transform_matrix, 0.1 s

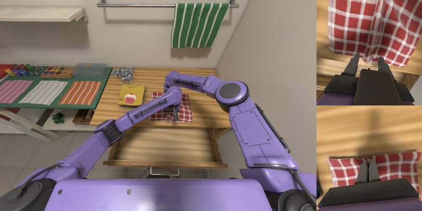R 679 -85 836, 30 0 -96, 0 -100 0, 9. L 490 -74 857, 11 0 -99, 0 -100 0, 57. Base. Head 0 54. Camera 123 0 1462, 58 0 -81, 0 -100 0
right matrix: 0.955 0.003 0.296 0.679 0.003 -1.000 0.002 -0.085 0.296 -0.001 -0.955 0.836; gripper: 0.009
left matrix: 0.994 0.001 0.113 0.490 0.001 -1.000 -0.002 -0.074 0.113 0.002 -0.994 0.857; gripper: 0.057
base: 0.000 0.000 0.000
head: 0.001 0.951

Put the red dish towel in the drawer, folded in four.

right matrix: 0.955 0.003 0.295 0.679 0.003 -1.000 0.000 -0.085 0.295 0.001 -0.955 0.836; gripper: 0.004
left matrix: 0.993 0.001 0.116 0.498 0.001 -1.000 -0.005 -0.074 0.116 0.006 -0.993 0.833
head: 0.003 0.950
